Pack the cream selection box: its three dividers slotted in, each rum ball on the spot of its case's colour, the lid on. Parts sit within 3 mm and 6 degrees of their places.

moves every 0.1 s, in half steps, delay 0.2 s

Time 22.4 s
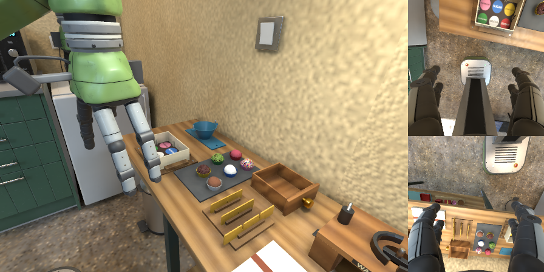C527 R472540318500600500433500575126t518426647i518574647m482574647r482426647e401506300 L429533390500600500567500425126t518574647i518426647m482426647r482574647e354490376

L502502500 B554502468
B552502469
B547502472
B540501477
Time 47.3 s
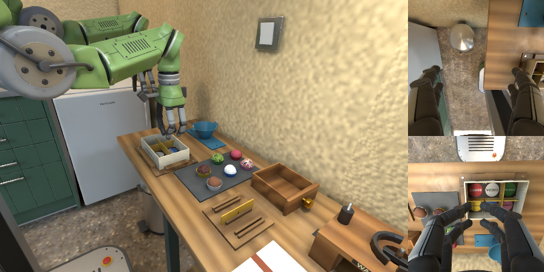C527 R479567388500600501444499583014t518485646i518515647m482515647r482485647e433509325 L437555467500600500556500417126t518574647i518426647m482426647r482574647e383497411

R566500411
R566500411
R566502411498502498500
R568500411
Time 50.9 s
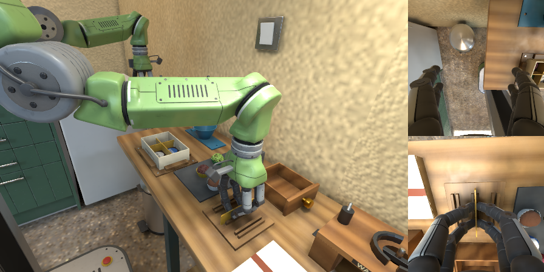C527 R520586335500600500445500583000t518493646i518507646m482507646r482493646e445514321 L437555467500600500556500417126t518574647i518426647m482426647r482574647e383497411

Rt500509496
hold
R498496498
R498478498
R498456500
R494430505
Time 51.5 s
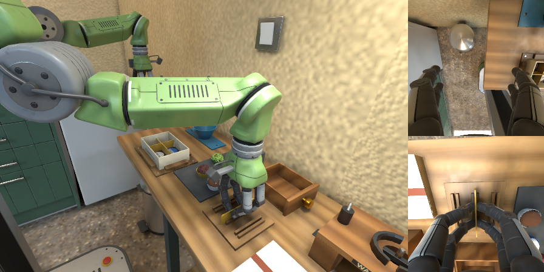C527 R520586335500600500445500583000t518493646i518507646m482507646r482493646e445513321 L437555467500600500556500417126t518574647i518426647m482426647r482574647e383497411

R487414513
R469420535e484490504
R451438559e474494504
R437462576e468498505
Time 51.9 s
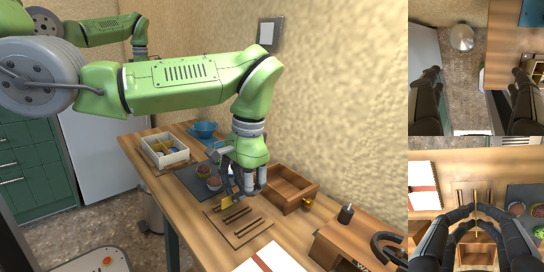C527 R519571337501600500445501583000t518493646i518507646m482507646r482493646e442511321 L437555467500600500556500417126t518574647i518426647m482426647r482574647e383497411

R432480585e470494503
R428494587
R428498587
R428500585
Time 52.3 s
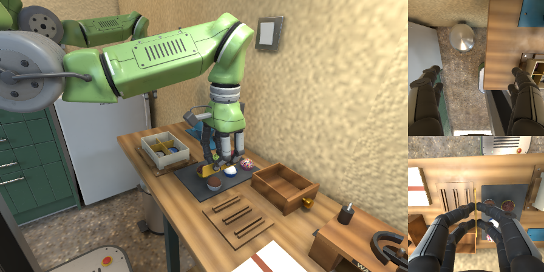C527 R504564356501600499444501583000t518493646i518507646m482507646r482493646e435510322 L437555467500600500556500417126t518574647i518426647m482426647r482574647e383496411

R428500585
R428500587
R428502587
R428504587502498502500
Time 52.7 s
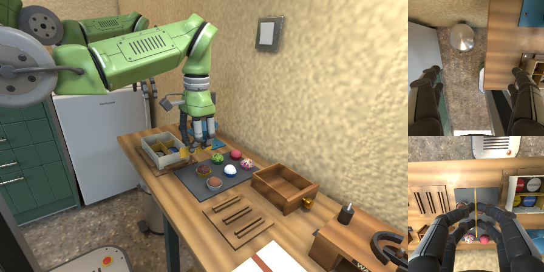C527 R491564371501600499445501583000t518493646i518507646m482507646r482493646e432509322 L437555467500600500556500417126t518574647i518426647m482426647r482574647e383496411

R428510585
R433524579
R444536568
R462542544
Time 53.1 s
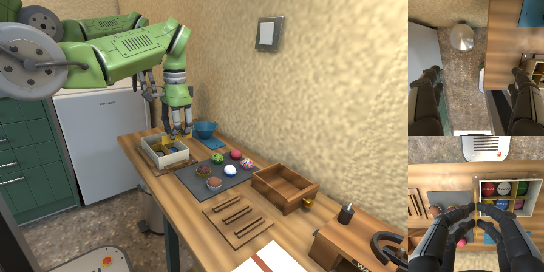C527 R475566391501600499444501583000t518493646i518507646m482507646r482493646e433508327 L437555467500600500556500417126t518574647i518426647m482426647r482574647e383496411

R480538520
R492524505
hold
hold
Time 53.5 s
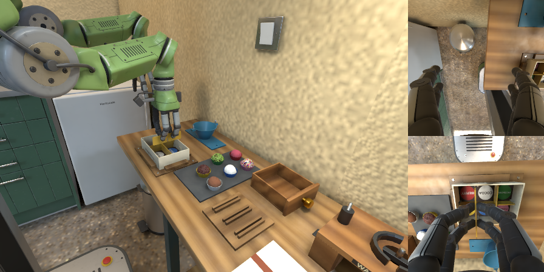C527 R470573398500600499444501583000t518493646i518507646m482507646r482493646e434510330 L437556467500600500556500417126t518574647i518426647m482426647r482574647e383496411

hold
hold
hold
hold
R498508498
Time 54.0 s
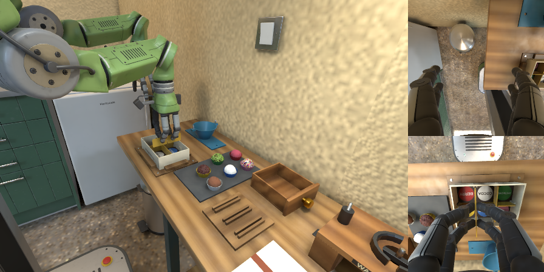C527 R470573398500600500444500583000t518493646i518507646m482507646r482493646e434510330 L436555467500600500556500417126t518574647i518426647m482426647r482574647e383496411

R498516498
R498522498
R498524498
R500526498
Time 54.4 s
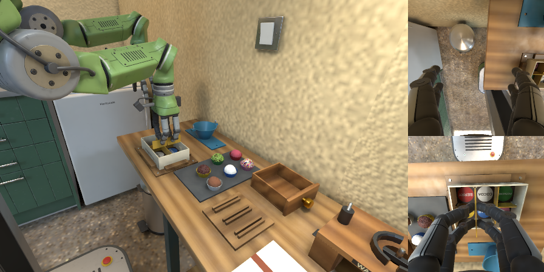C527 R470576398500600500444500583000t518493646i518507646m482507646r482493646e434510330 L436555467500600500556500417126t518574647i518426647m482426647r482574647e383496411

R500526498
R500528498
R498528498
R498524498
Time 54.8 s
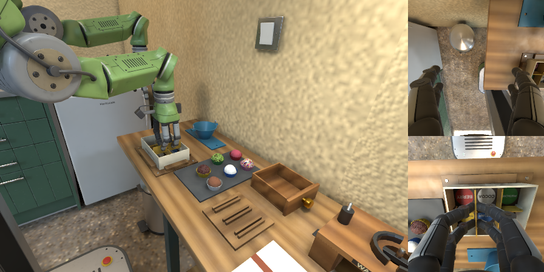C527 R470582398500600500444500583000t518493646i518507646m482507646r482493646e434511330 L437555467500600500556500417126t518574647i518426647m482426647r482574647e383496411

R500516498
Ri500488494m500485492
hold
hold
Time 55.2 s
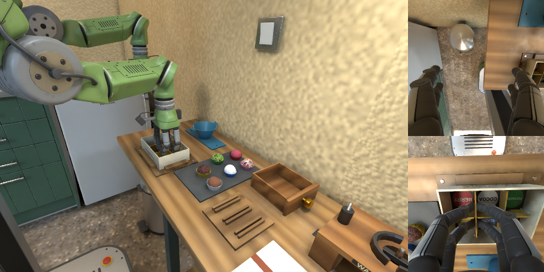C527 R470586398500600500444500583000t518493646i518507646m482506646r482493646e434512330 L436555467500600500556500417126t518574647i518426647m482426647r482574647e383496411

Rt500504498i500494498m500493497r500507497
R498500498t500501500i500500501m500500501r500501500
Rt500499500i500501500m500501500r500499500
Rt500498500i500501500m500501500r500498500
Rt500498499i500502499m500502499
Rt500497500i500503500m500503500r500497500
Rt500495500i500506500m500506500r500495500
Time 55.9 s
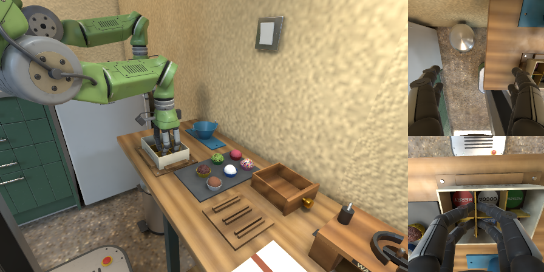C527 R470586398500600500444500583002t518491646i518509646m482508646r482491646e434512330 L437555467500600500556500417126t518574647i518426647m482426647r482574647e383496411

Rr500495500
Rm500504500
hold
Rt500499500
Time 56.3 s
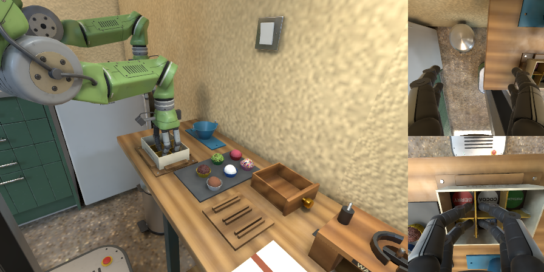C527 R470586398500600500444500583012t518486646i518514646m482514646r482486646e434512330 L436555467500600500556500417126t518574647i518426647m482426647r482574647e383496411

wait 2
R500480498
R502460496t500497500i500504500m500504500r500496500
R511440489t500491500i500509500m500509500r500491500e499496494
R526434477
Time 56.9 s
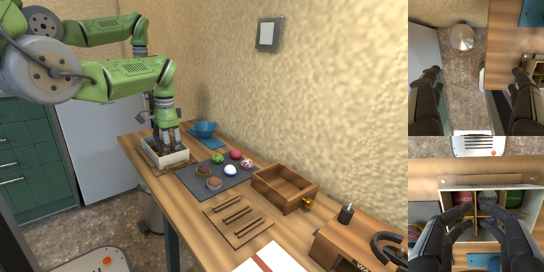C527 R470582398500600500444500583015t518485646i518515646m482515646r482485646e434511330 L437555467500600500556500417126t518574647i518426647m482426647r482574647e383496411

R550448459
R571472443
R582490434
R584498434
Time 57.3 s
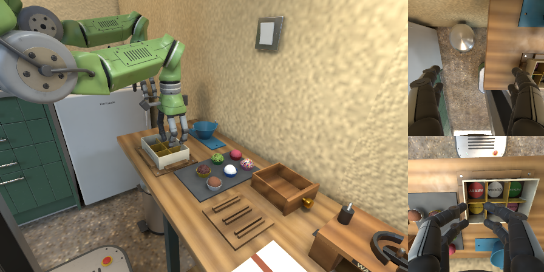C527 R480572390500600501444499583031t518476646i518523646m482523646r482477646e434510327 L436555467501600500556500417126t518574647i518426647m482426647r482574647e383496411

R578508436
R569516443
R548522459
R528522477
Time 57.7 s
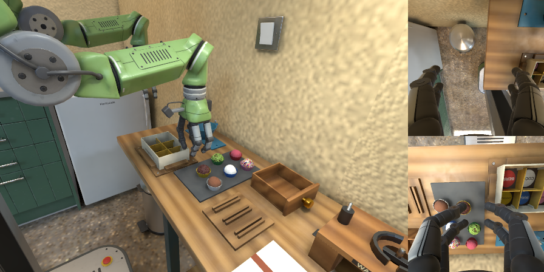C527 R497573377499600501444499583031t518476646i518523646m482523646r482477647e438511327 L437555467500600500556500417126t518574647i518426647m482426647r482574647e383496411

R511516491
hold
hold
hold
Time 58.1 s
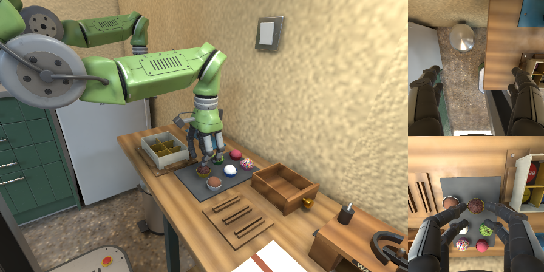C527 R501577374500600500444500583031t518476646i518523646m482523646r482477647e439511327 L437555467500600500556500417126t518574647i518426647m482426647r482574647e383496411

hold
R498512498
R498524498
R498532498
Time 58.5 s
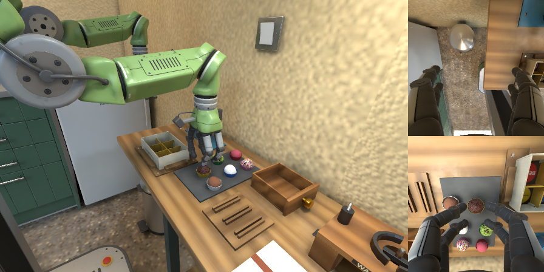C527 R500578374500600500444500583031t518476646i518523646m482523646r482477647e439512327 L437555467500600500556500417126t518574647i518426647m482426647r482574647e383496411

R498532498
R500526498
R498518498
R498508500
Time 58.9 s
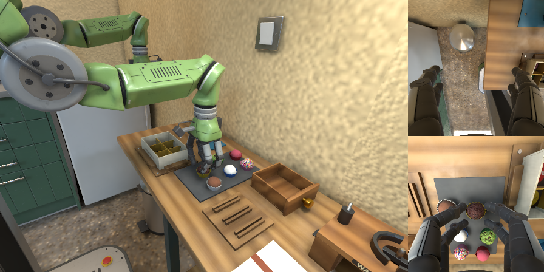C527 R500584374500600500444500583031t518476646i518523646m482523646r482477647e440513327 L437555467500600500556500417126t518574647i518426647m482426647r482574647e383496411

hold
hold
Rt500502500i500498500m500498500r500503500
Rt500507500i500492500m500492500r500508500
Rt500511500i500489500m500489500r500511500
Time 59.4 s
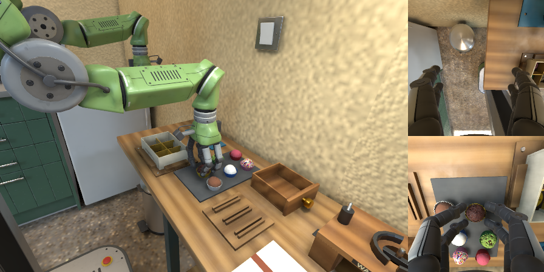C527 R500585374500600500444500583031t518476646i518523646m482523646r482477646e440513327 L437555467500600500556500417126t518574647i518426647m482426647r482574647e383496411

Rt500501500i500497499m500497499r500503499
Rt500503499i500495498m500494498r500506498
Rt500501500i500497499m500497499r500504499
Rt500505499i500494499m500494499r500506499
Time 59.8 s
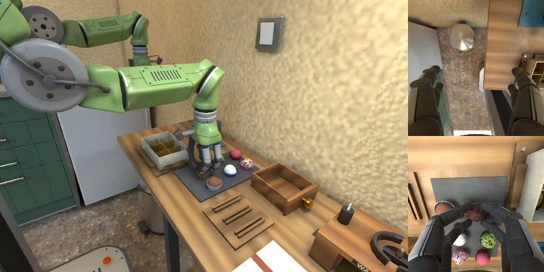C527 R500585374500600500444500583018t518482646i518517646m482516646r482483646e440513327 L437555467500600500556500417126t518574647i518426647m482426647r482574647e383496411

hold
Rr500506498
hold
hold
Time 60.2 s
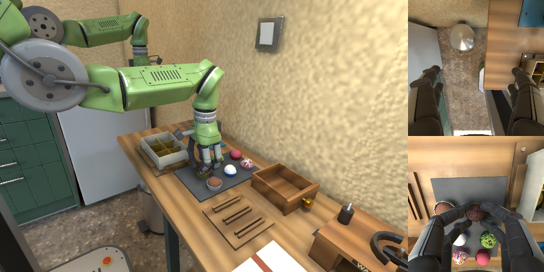C527 R500585374500600500444500583016t519484646i518516647m482515646r482484647e440513327 L437555467500600500556500417126t518574647i518426647m482426647r482574647e383496411

R500478498
R496456500
R483436516498500496500
R465430533493500493500
R443446556491500489500
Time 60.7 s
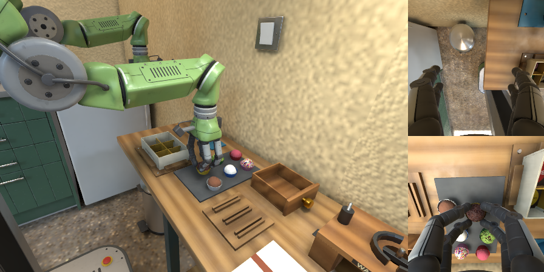C527 R500580375500600500444500583016t519485646i518516647m482515646r482484647e438512327 L437555467500600500556500417126t518574647i518426647m482426647r482574647e383496411

R426472571491500487500
R421494578491500489500
R427506573493500493500
R447522553
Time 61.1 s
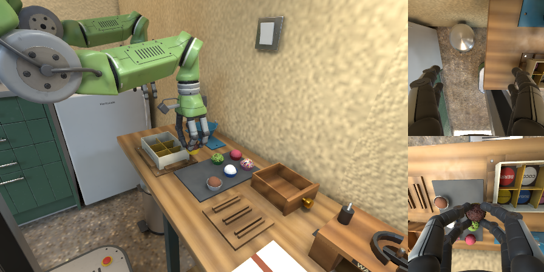C527 R488570387509599494444511582016t519485646i518516647m482515646r482484647e436510330 L436555467500600500556500417126t518574647i518426647m482426647r482574647e383496411

R471534529500500500500
R487538509
R496534500
R500526496
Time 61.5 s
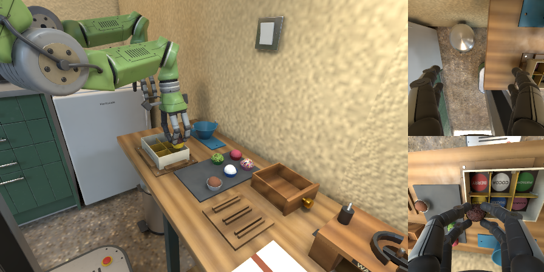C527 R478576397512599491445515582016t519485646i518516647m482515646r482484647e435510334 L437556467500600500556500417126t518574647i518426647m482426647r482574647e383496411

R500518498
Rt500501500i500496499m500497499r500504499
Rt500499500i500500499m500501499r500500499
Rt500498500i500502500m500503500r500498500
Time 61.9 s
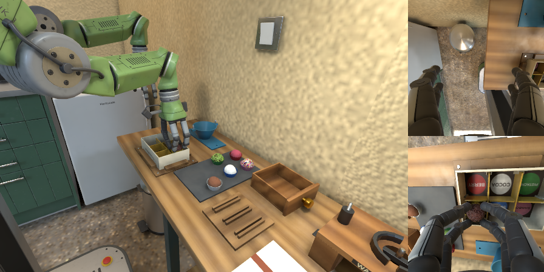C527 R478581397512599491445514582016t519485646i518516647m482515646r482484647e436511334 L436555467500600500556500417126t518574647i518426647m482426647r482574647e383496411

Rt500498500
Rt500498500i500502500m500503500r500498500
Rm500501500
hold
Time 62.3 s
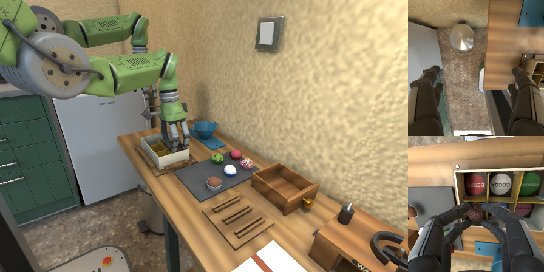C527 R478581397512599491445514582020t519482646i518518646m482518646r482482647e436511334 L436555467500600500556500417126t518574647i518426647m482426647r482574647e383496411

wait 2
Rt500502500i500498500m500498500r500502500
R500500498t500504500i500495500m500496500r500505500
R500502498t500504500
Rt500504500i500496500m500496500r500504500
R500502498t500502499i500496499m500497499r500504499
R500502498t500503499i500495498m500495498r500505498
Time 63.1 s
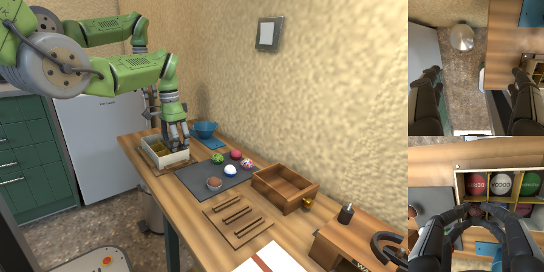C527 R478581397512599491445514582013t519485646i518514646m482515646r482486646e436511334 L436555467500600500556500417126t518574647i518426647m482426647r482574647e383496411

R500502498
Rt500502500i500497499m500497499r500503499
R498500498
hold
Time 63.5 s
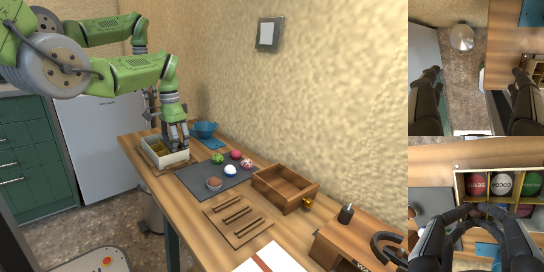C527 R478582397512599491445514582005t519489645i518509645m482510645r482491645e436511334 L436555467500600500556500417126t518574647i518426647m482426647r482574647e383496411

Rt500501500i500499500m500499500r500501500
Rm500499500r500501500
Rt500500501i500502502m500502502r500498502
Rt500503501i500499502m500499502r500501502
R500500498
Rt500504500i500496500m500496500r500504500
Rt500504500i500495500m500495500r500505500
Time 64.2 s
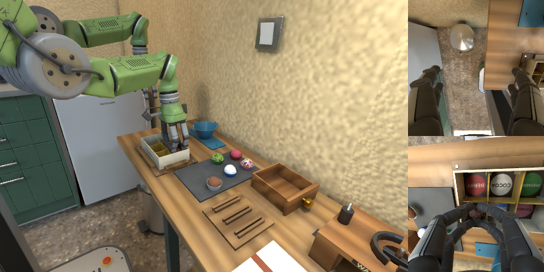C527 R478582397512599491445514582001t519492646i518509647m482510646r482491647e436511334 L436555467500600500556500417126t518574647i518426647m482426647r482574647e383496411

Rm500495500
Rt500503499i500495498m500496499r500505498
Rt500505498i500493497m500494497r500507497
R500496498
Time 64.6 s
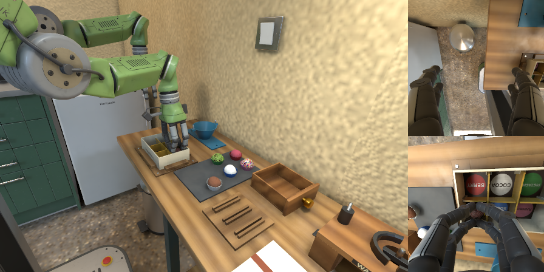C527 R478582397512599491445514582000t519494647i518507647m482507647r482493648e436511334 L436555467500600500556500417126t518574647i518426647m482426647r482574647e383496411

R500492498i500493497r500507497
R500488498
R498486498
R498490498
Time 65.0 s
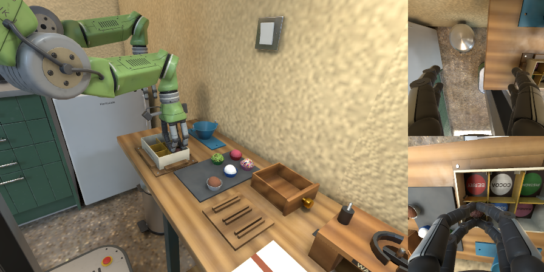C527 R478581397512599491445514582000t519494647i518507647m482507646r482494647e436511334 L437555467500600500556500417126t518574647i518426647m482426647r482574647e383496411

Rt500504498m500495498
Ri500494497r500506497
Rt500503498
R500498498
Rr500505498
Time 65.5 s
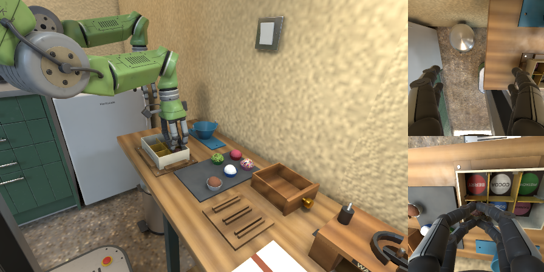C527 R478580397512599491445514582000t519494646i518506647m482507646r482494647e435511334 L437555467500600500556500417126t518574647i518426647m482426647r482574647e383496411

R500488498i500495498m500496498e500504500
R504472498e502500500
R526462494502500504500t500501499i500497498m500498498r500503498e508496503
R559462488507500507500t500493500i500506500m500506500r500494500
R587474482509502511500t500484500i500516500m500515500r500484500
